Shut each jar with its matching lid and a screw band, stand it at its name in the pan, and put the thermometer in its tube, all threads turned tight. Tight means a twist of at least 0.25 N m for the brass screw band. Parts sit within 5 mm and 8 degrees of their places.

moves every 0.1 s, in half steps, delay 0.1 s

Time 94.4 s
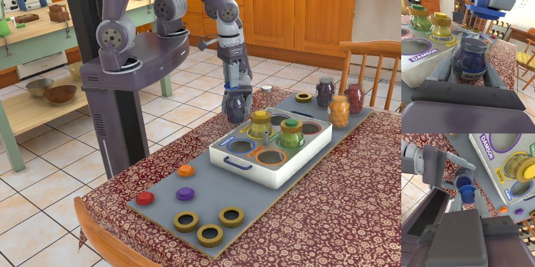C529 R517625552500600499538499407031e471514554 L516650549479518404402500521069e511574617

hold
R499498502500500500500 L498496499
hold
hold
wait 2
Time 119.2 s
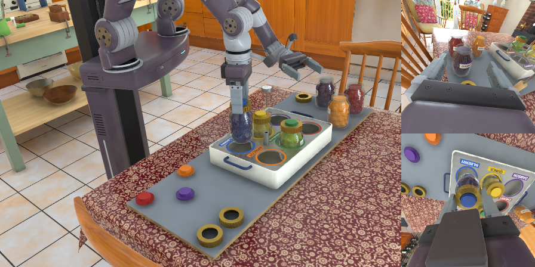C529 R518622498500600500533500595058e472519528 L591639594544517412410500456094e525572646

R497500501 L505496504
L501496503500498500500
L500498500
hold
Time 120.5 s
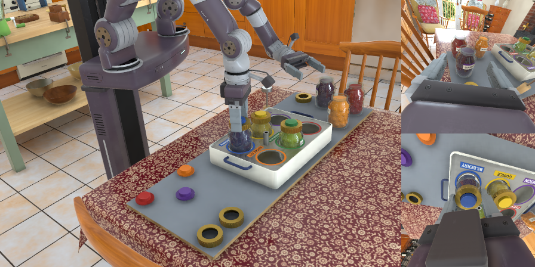C529 R517636497500600500534500594058e477527524 L592639594545517412411500454094e526572646

R497516501
R497506501
R497504501500500500514
hold
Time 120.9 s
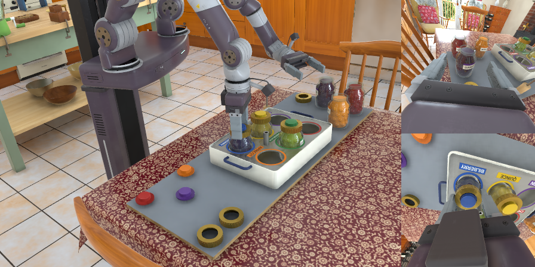C529 R517641497500600500533500594058e478530523 L592639594545517412411500455094e526572646

hold
hold
hold
hold
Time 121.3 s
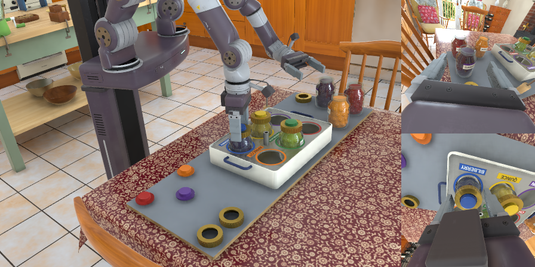C529 R517641497500600500534500594072e479530523 L592639594545517412411500455094e526572646

R497468501
R495442497500498500497
R478432485501484498500
R458442468502464501497
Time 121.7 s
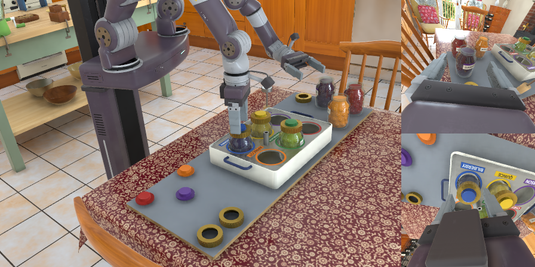C529 R516634496500600500532500595069e476527524 L592639594545517412411500455094e526572646

R439476451502446501500
R428512438500434500496
R423538434500430500500 L498498499
R425548435500432500496
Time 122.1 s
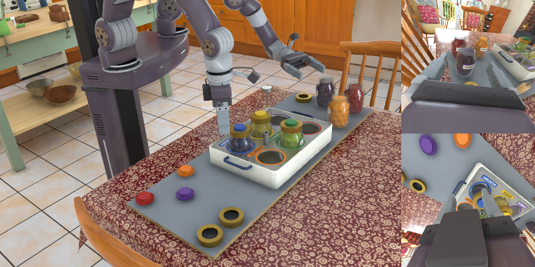C529 R503631485501600500491500600062e468522520 L592639594545517412411500455094e526572646

R424552437500432500500
R424552437500430500496
R424552437498430499500
R428550438497434501500
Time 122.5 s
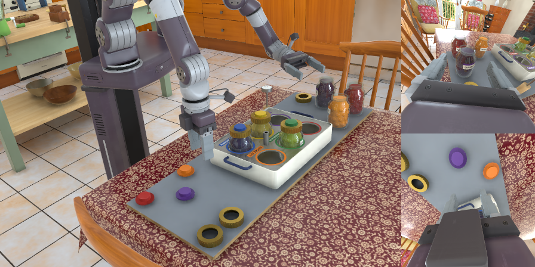C529 R487642471501600501444500583054e463529509 L592639594545517412411500455094e526572646

R439540451497446501500
R457528464498460499500
R475516479498478499500
R488506492499490502497
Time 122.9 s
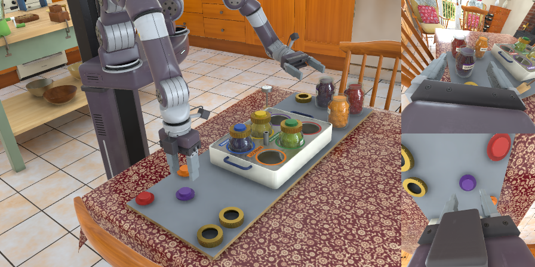C529 R476650462501600501418500557054e457536500 L592639594545517412411500455094e526572646

R496500498499496502497
hold
hold
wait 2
R499516502 L511522481
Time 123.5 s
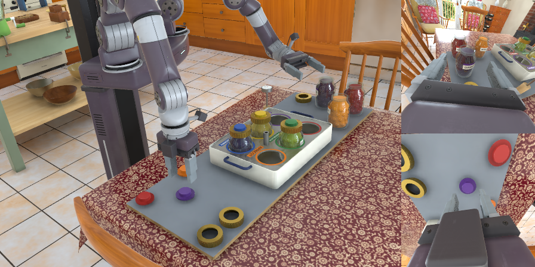C529 R475651461500600500417500555051e457537499 L592639594545517412411500455094e526572646

R500534500 L524544460
R501544498 L532550442
R501540498498502499500 L535540437
R499532502 L530524443
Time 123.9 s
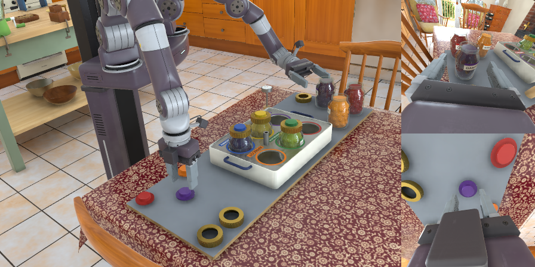C529 R476657461500600500417500555051e458541497 L597646587544517412411500455094e529581641

R499524502 L524510456
R498512504 L515502474
R499504502 L505500489500498500500
hold
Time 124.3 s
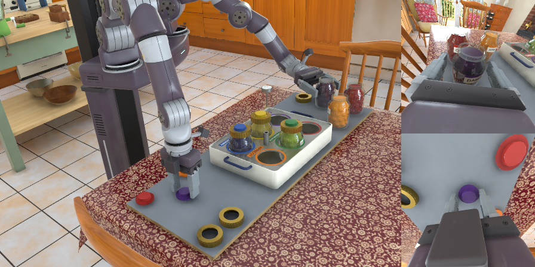C529 R476663461500600500417500556051e459546495 L602650577544517412411500455094e530588636

hold
hold
R497498501500500500469 L500498500500500500464
hold
hold
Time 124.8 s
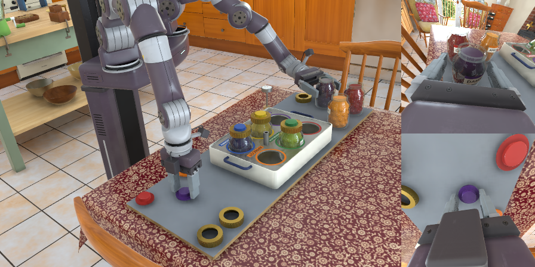C529 R476663461500600500417500556046e459546495 L602650576545517412411500454089e530588635

hold
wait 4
R501498503
hold
hold
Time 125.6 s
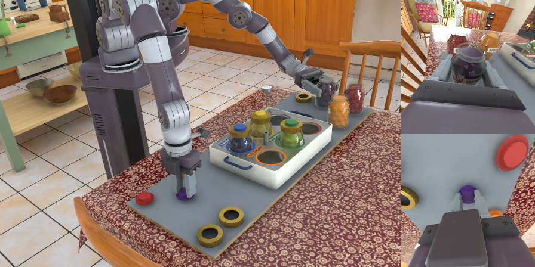C529 R476663461500600500417500556031e459546495 L602650576545517412411500454068e530588635

hold
R505472513500490500500 L497468505
R510448529500478500500 L489440513
R520442554500458500500 L461438534499504497500
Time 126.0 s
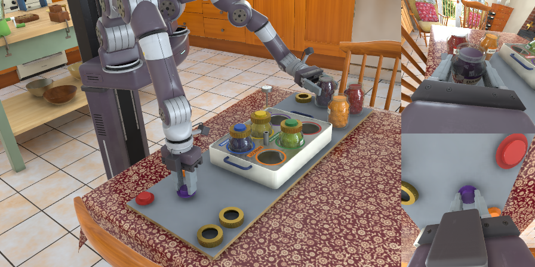C529 R477658463500600500413500550031e459541498 L602645577545518413411500454068e530582636

R529448578500438500500 L425464550498510499500
R538452592500426500500 L399486538498518499500
R541456598503420499500 L387498514498524499500
R544460597503416499500 L380504500498526499500
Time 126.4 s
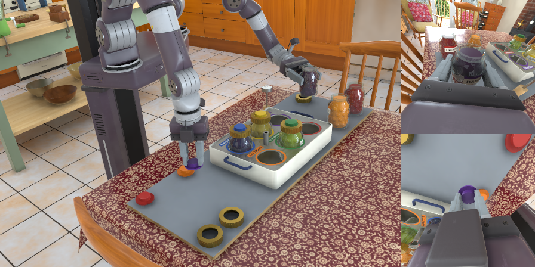C529 R484649479500600498400500509031e462532507 L585641585538518409408500462068e526574641

R541460598502414501500 L376502494498528499500
R541458598502412501500 L375502493498530499500
R541458600503410499500 L375502493498532499500
R542458601503410499500 L376504491498534499500
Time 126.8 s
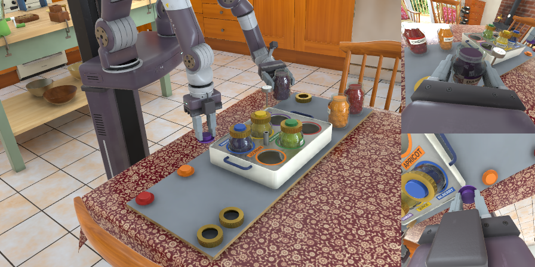C529 R493640499500600499415499448031e466523521 L560643584519518404402500480068e520570642

R543458599502408501500 L375504484497536501500
R543458599502408501500 L378502468497540501500
R541460598503410499500 L387502450498544499500
R543464599503414499500 L403500431498540499500
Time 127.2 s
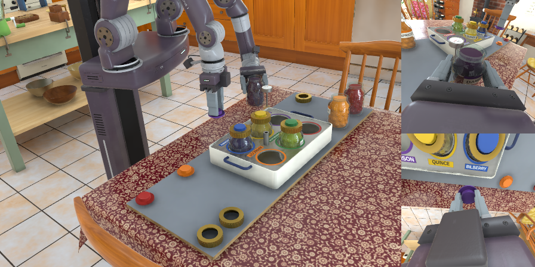C529 R503632520500600498465499406031e468516536 L535644578493518402400500507068e517569640

R545468600502420501500 L419498414500530500500
R547474600502428501500 L438498403
R543482599504438500500 L455496400498502499500
R535488584503456499500 L467496417498496499500
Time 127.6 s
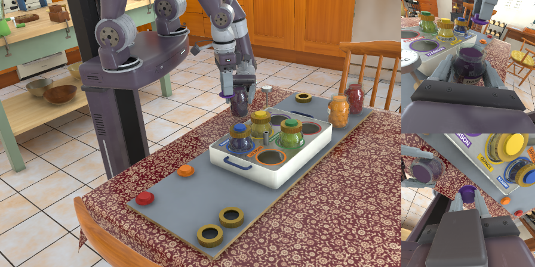C529 R513626541500600499520499402031e469513548 L519645560476518405403500524068e514569626

R526494561503472499500 L478496440500496500500
R516496536503486499500 L487496467
R506498516500494500500 L494494486
R502498505500498500500 L497494496
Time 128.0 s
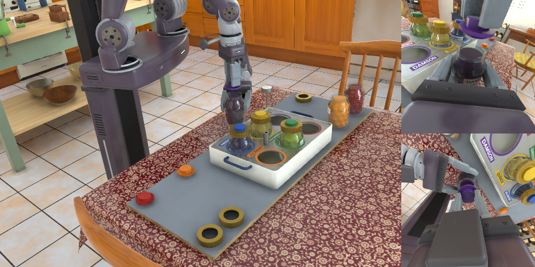C529 R517625552500600500537500407030e472514555 L515645548478518404402500522068e509569617

L498496499
hold
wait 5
R497500501
hold
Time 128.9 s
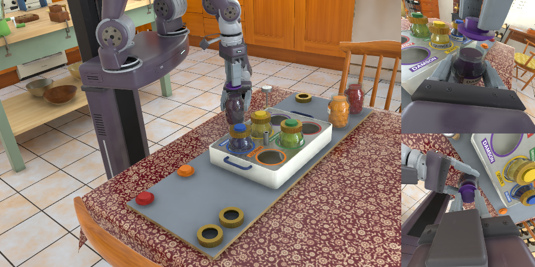C529 R518625553500600500538500407030e472514555 L515645548478518404402500522068e509569617

hold
hold
R496514498
R496532498
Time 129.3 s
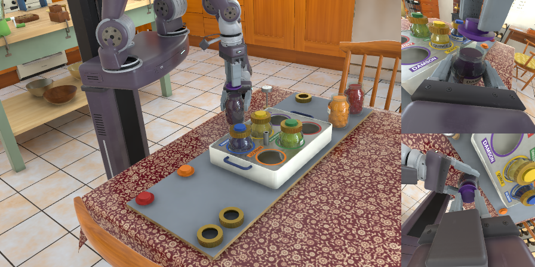C529 R518625553500600500538500407030e472514555 L515645548478518404402500522068e509569617

R496532498
R497524501
R497512501
R497504501500500500518
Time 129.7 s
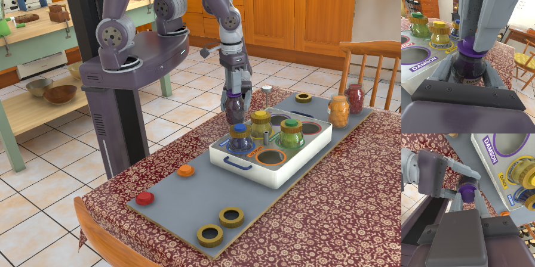C529 R517632552500600500538500407030e475517555 L515645548478518404402500522068e509569617

R497500501
hold
hold
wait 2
R498468499
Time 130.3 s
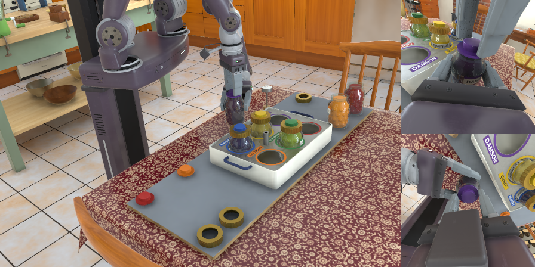C529 R517632552500600500538500407048e476518555 L515645548478518404402500522068e509569617

R497442492501498498500
R492444461499492497500
R488466428499482497504
R488490405498476499500
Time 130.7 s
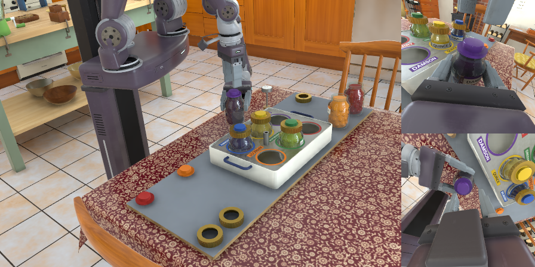C529 R517623547502600500542499409049e470513553 L515645548478518404402500522068e509569617

R489506395498474499500
R488518392498474499500
R486522391496472498505
R486524391495470497500
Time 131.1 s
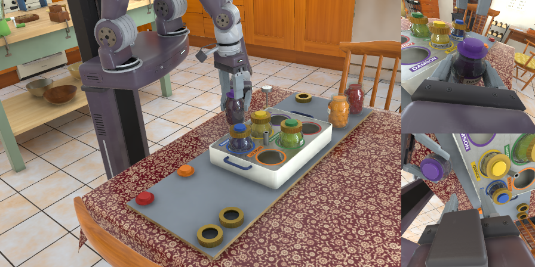C529 R514625524502600500558499419057e469514543 L515645548478518404402500522068e509569617

R488524392495468497500
R488524392494468499500
R487524389494466499505
R487524389494464499500
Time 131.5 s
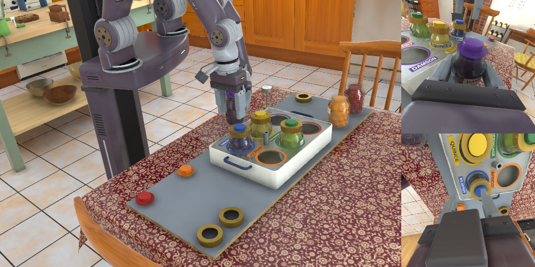C529 R512630501504600498575496435062e471519530 L515645548478518404402500522068e509569617

R487524389494464499500
R487522389493462501500
R487522389492460503504
R487524389490458502500
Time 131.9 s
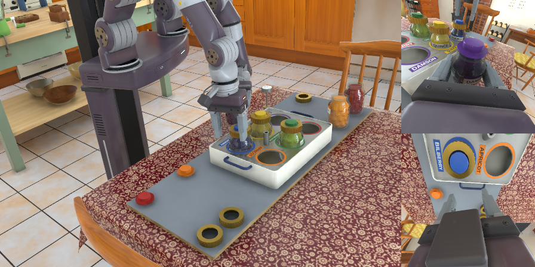C529 R509635478504600496590495458066e471527516 L515645548478518404402500522068e509569617

R487524389492458503503
R487524389492456503500
R487526389491456505500
R486530391493456505500
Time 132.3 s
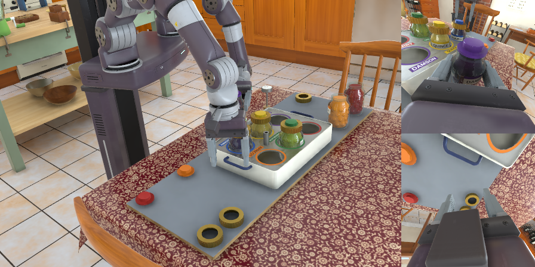C529 R507641454504600493599496488069e471538504 L515645548478518404402500522068e509569617

R487536398493458505500 L499496502
R491540427494468504500
R496540458495480502503
R498526481
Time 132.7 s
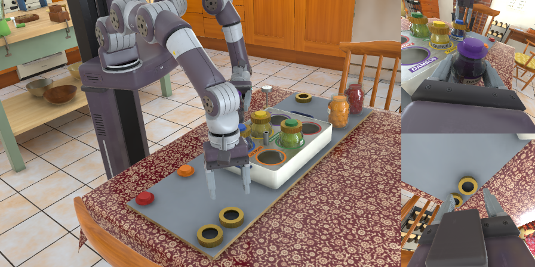C529 R504649436502600491599499514070e470556493 L515645548478518404402500522068e509569617

R498510495498496499500
hold
R499500502
hold
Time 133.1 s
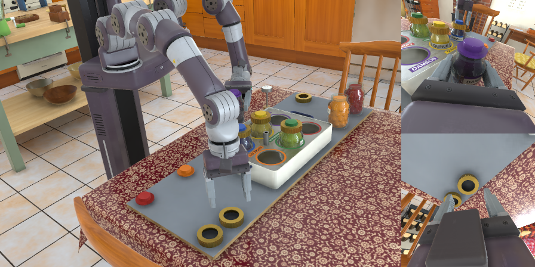C529 R504651434502599490598499517072e470560492 L515645548478518404402500522068e509569617

hold
hold
hold
R498494504
R500494504
